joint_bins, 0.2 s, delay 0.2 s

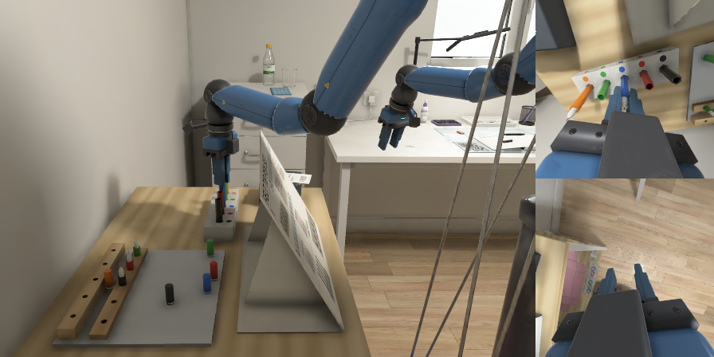R joints -28 40 47 -4 -69 3, 657 81 952, 30 9 -95, 43 -90 5, 34. L joints 47 24 72 0 -96 -163, 422 578 921, 0 0 -100, -90 44 0, 15. Torso joints 804. Base. Camera -696 461 1345, 94 0 -35, 0 -100 1

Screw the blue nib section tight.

128 128 129 128 128 128 93 128 128 128 128 128 128 68 128 128 128 128
